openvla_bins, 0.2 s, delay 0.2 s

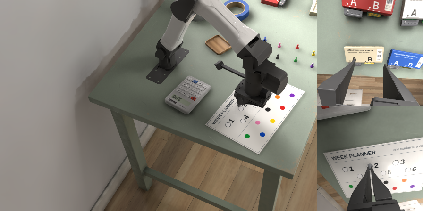R 267 -13 1314, 13 61 78, 59 -68 43, 6. L 640 -497 1533, 10 59 80, 58 -69 43, 75. Camera 1087, -13 -61 -78

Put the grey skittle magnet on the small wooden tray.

122 91 137 126 130 126 6 128 128 128 128 128 128 255
